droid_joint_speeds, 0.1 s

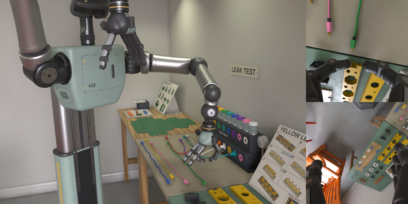R joints 160 21 -130 100 -77 61 62, 457 -165 583, 0 0 -100, 0 100 0, 126, tips 0 -75 145, 23 74 147, 0 74 147, -23 74 147. L joints 83 51 -104 100 -70 -5 20, 491 281 106, -3 -5 -100, 46 88 -6, 20, tips 0 19 129, 23 -103 129, 0 -18 131, -23 -102 130. Torso joints 837. Base. Camera 1112 -753 628, -66 73 -20, 75 66 -4

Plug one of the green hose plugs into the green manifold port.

[0.00, 0.01, 0.00, 0.01, 0.00, 0.00, 0.01, 0.00, 0.000, 0.000, 0.000, 0.000, 0.000, 0.000, 0.000, 0.000, 0.000, 0.000, 0.000, 0.000, -0.21, -0.21, -0.09, -0.27, 0.21, -0.08, -0.38, 0.84, 0.000, 0.000, 0.000, 0.000, 0.000, 0.000, 0.000, 0.000, 0.000, 0.000, 0.000, 0.000, 0.001, 0.000, 0.000, 0.00]
